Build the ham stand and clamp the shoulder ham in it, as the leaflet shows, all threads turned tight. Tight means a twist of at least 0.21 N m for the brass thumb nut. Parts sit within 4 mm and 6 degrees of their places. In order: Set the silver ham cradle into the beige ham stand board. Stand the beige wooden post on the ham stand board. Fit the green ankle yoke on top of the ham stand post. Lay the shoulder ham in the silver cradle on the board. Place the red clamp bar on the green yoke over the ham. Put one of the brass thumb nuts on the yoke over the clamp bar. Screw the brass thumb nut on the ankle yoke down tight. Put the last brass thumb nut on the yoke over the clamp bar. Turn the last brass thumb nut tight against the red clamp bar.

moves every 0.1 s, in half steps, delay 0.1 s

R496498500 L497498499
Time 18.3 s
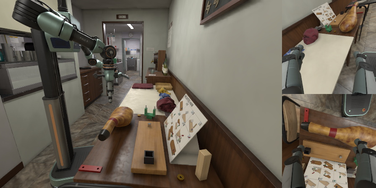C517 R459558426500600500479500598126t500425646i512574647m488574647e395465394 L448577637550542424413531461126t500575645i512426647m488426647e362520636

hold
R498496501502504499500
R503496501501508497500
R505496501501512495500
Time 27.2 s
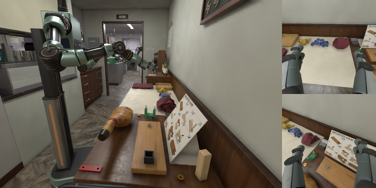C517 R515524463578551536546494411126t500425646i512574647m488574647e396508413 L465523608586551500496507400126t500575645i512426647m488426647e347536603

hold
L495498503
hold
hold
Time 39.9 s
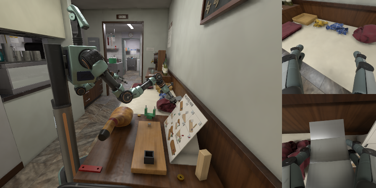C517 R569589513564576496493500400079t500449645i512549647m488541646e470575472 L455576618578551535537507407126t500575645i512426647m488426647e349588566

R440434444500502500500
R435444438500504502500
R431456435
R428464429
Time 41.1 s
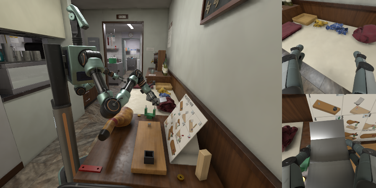C517 R527587473564577493489500401079t500449645i512549647m488541646e456568408 L455576618578551535537507407126t500575645i512426647m488426647e349588566

R463586472
R467588475
R474576483
R483558490
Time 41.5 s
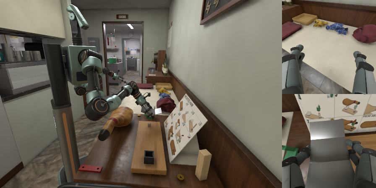C517 R520606467564577493489500401079t500449645i512549647m488541646e441570403 L455576618578551535537507407126t500575645i512426647m488426647e350588566

R489538495
R494518499
hold
R496498500
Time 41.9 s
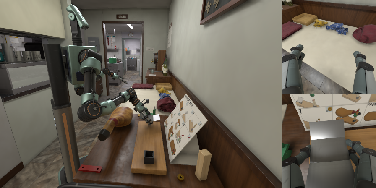C517 R518614466564577493489500401079t500449645i512549647m488541646e435572405 L455576618578551535537507407126t500575645i512426647m488426647e350588566

hold
hold
R500504502498502496500
R500514502497502492500
R498514500
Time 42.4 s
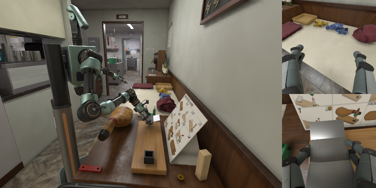C517 R519616466565576492488500401079t500449645i512549647m488541646e431575408 L455576618578551535537507407126t500575645i512426647m488426647e350588566

R498508500
R498508498
R498508500
R496502500
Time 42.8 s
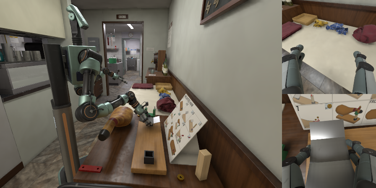C517 R519619466566575492488499401079t500449645i512549647m488541646e429576410 L455576618578551535537507407126t500575645i512426647m488426647e350588566

hold
hold
R498506500
R498516500
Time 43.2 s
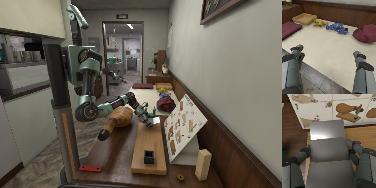C517 R519620466566575492488500401079t500449645i512550647m488541646e428577410 L455576618578551535537507407126t500575645i512426647m488426647e350588566

R498514500
R498508500t500510500i500489499m500496500
R498502500t500503500i500496500m500499500
R498500500t500499500i500501500m500501500
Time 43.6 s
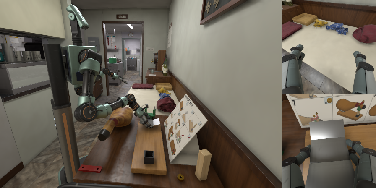C517 R519623466566575492488500401079t500449645i512550646m488541646e427577412 L454576618578551535537507407126t500575645i512426647m488426647e350588566

Rt500498500i500502500m500502500
Rt500496500i500503500m500503500
Rt500496500i500504500m500504500
Rt500489500i500511500m500518500
Rt500492500
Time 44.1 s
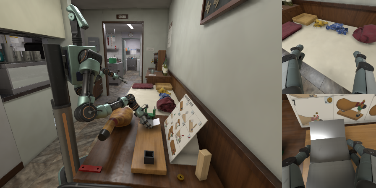C517 R519623466566575492488500401088t500444645i512554646m488545646e427578412 L455576618578551535537507407126t500575645i512426647m488426647e350588566

Ri500505500
Rt500499500
hold
R498500498
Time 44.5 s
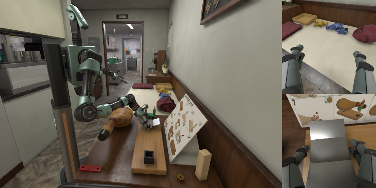C517 R519623466566575492488500401106t500438646i512561646m488561646e427578412 L455576618578551535537507407126t500575645i512426647m488426647e350588566

hold
hold
hold
R476474502t500497500i500503500m500503500
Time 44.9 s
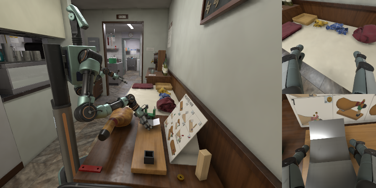C517 R519623466566575492488500401106t500438645i512561646m488561646e427578412 L455576618578551535537507407126t500575645i512426647m488426647e350588566

R458448506500498500500t500505500i500495500m500495500
R467434509498488502500t500514500i500488500m500487500
R487428513497478506500t500513500m500487500
R518444514495472511500t500509500i500488500m500487500
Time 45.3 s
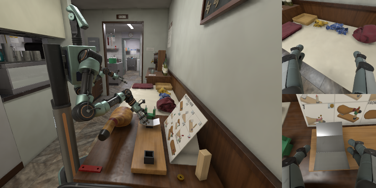C517 R513610468565576496497498400088t500447646i512553646m488552646e431572405 L454576618578551535537507407126t500575645i512426647m488426647e350588566

R544458516495468513500t500504500i500488500m500487500
R556466514495468513500t500503500i500488500m500488500
R560464516495470511500t500505500i500495500m500495500
R560462516497474510500t500508500i500495500m500496500
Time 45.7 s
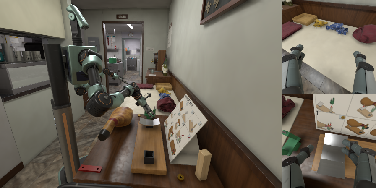C517 R524602472557581508521495402071t500452646i512541646m488539646e458553395 L455576618578551535537507407126t500575645i512426647m488426647e350588566

R546468513499484506500t500509500i500496500
R529476509500492502500t500498500i500498500
R511488505500496500500t500503500i500494500m500494500
Rt500501500i500499500m500499500
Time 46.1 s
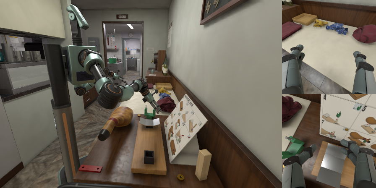C517 R531598474554583512529495404064t500456646i512538647m488537646e466547395 L455576618578551535537507407126t500575645i512426647m488426647e350588566

Rt500508500i500496500m500497500
R498498500t500503500i500501500m500502500
Rt500503500i500499500m500499500
Ri500502500m500502500 B499499499
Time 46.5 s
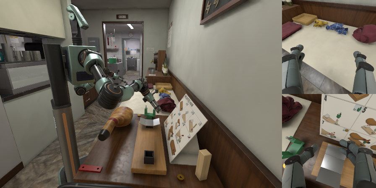C517 R531598474554583512529495404057t500462646i512536647m488536646e465548396 L455576618578551535537507407126t500575645i512426647m488426647e350588566

Rm500501500 B495496490
B487489475
B479481458
B472475446
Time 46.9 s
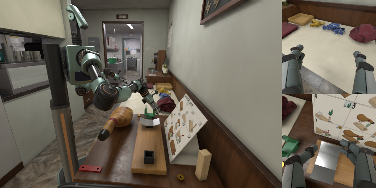C517 R528598458555583507522494403057t500462646i512537647m488536646e457547383 L462577607581552529530506405126t500575645i512426647m488426647e353588561

B467472438
B466472437
B470474442
B476479453
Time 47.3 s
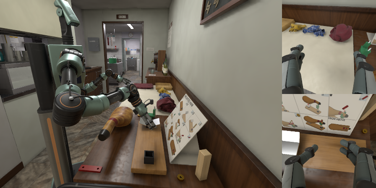C517 R514598410555583498503495400057t500462646i512537647m488537646e430547352 L476575569585551514512508401126t500575645i512426647m488426647e362588546

B484486467
B493494485
hold
hold
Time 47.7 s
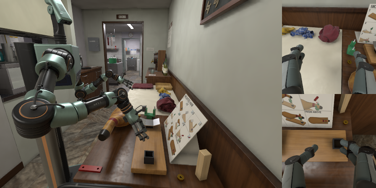C517 R507598397555583494497495400057t500462646i512537647m488537646e420548343 L479576557585551509506507400126t500575645i512426647m488426647e364588542

hold
hold
hold
hold
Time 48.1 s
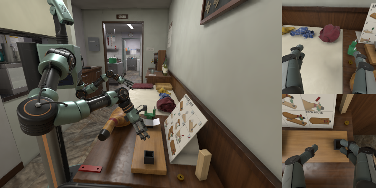C517 R508598397555583494497495400057t500462646i512537647m488537646e420548344 L480576558585551509506507400126t500575645i512426647m488426647e364588542

hold
hold
R542496496
R585494488
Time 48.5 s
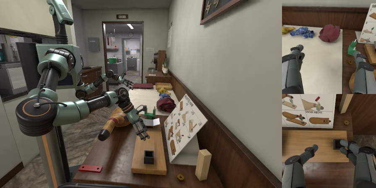C517 R511598397555583494497495400057t500462646i512537647m488537646e421552346 L480576558585551509506507400126t500575645i512426647m488426647e364588542

R600494484
R599494477
R594490469501494493500
R590488462503488488500
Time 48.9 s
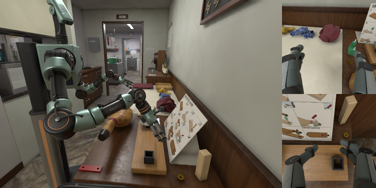C517 R533597392556583496499496400057t500462646i512537647m488537646e431563359 L480576558585552509506507400126t500575645i512426647m488426647e364588542

R587488450503484483500
R584490443504482479500
R581492435506478475500
R569496430506476475500
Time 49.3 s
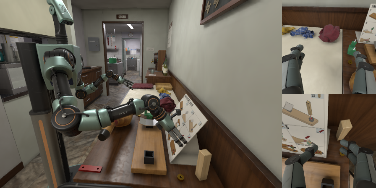C517 R553595381566574508513499401057t500462646i512537647m488537646e436559358 L480576558585551509506507400126t500575645i512426647m488426647e364588542

R548504426504482479500
R525512429502490486500
R501516453
R486514473
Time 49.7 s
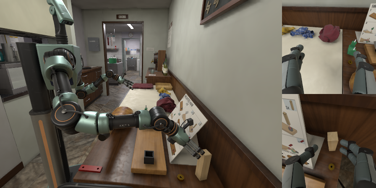C517 R560598367572567517522500403057t500462646i512537647m488537646e438555356 L480576558585551509506507400126t500575645i512426647m488426647e364588542

R487508490
hold
hold
hold
hold
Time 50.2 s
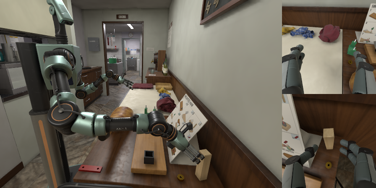C517 R558599366572567516522500402057t500462646i512537647m488537646e436555355 L480576558585551509506507400126t500575645i512426647m488426647e364588542

hold
R497496503
hold
R496496502
R496496502
hold
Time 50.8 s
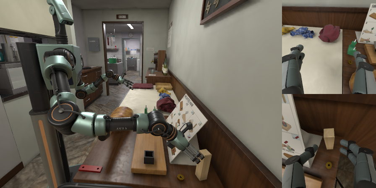C517 R558599366572567516522500402057t500462646i512537647m488537646e436555355 L480576558585551509506507400126t500575645i512426647m488426647e364588542

R501500502
R523520503
R543540507t500504500i500496500m500496500
R544542511t500505500i500495500m500495500
R533530509t500505500i500495500
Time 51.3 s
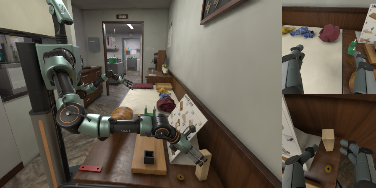C517 R565605367572567517522500403054t500464646i512536647m488535646e444560365 L480576558585551509506507400126t500575645i512426647m488426647e364588542

R527524507t500503499i500498500m500498500
R523520507t500512497i500491498m500491498
R516512506t500507500i500493500m500493500
R506506504t500511500i500488500m500489500
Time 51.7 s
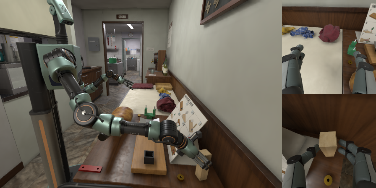C517 R571611369572567517522500403040t500472644i512529646m488529646e451560373 L480576558585551509506507400126t500575645i512426647m488426647e364588542

Rt500509501i500490501m500490501
Rt500500501i500495500m500496500
R497498499t500512496i500492497m500492497
Rt500524489i500483493m500484493
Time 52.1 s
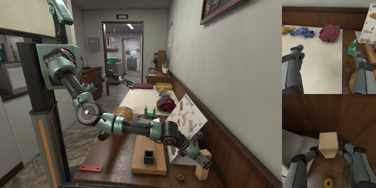C517 R571612369573567516522500402033t500474646i512524647m488524647e452560373 L480576558585551509506507400126t500575645i512426647m488426647e364588542

Rt500532484i500478491m500478491
R498492501
R496472500500498500500t500531485i500475491m500476491
R494448501500494500500
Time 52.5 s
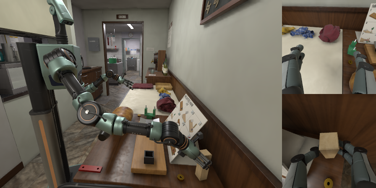C517 R572611369572567516522500403029t500477645i512524646m488524646e451560372 L480576558585551509506507400126t500575645i512426647m488426647e364588542

R480426505499476507500
R463416510496458515500
R446420516496448515500
R428436521499446512500
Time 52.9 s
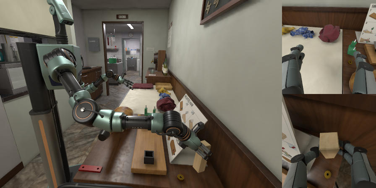C517 R566596370562572530543500410029t500477645i512524646m488524646e450553364 L480576558585551509506507400126t500575645i512426647m488426647e364588542

R420446523499446507500
R417448524500444504500
R427456522502448504500
R440462518503454503500
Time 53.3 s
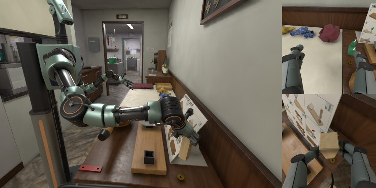C517 R549585375542576550575503433029t500477645i512524646m488524646e445547355 L480576558585551509506507400126t500575645i512426647m488426647e364588542

R458470514503466501500
R474478510502478499500
R485486505
R494494501500496500500
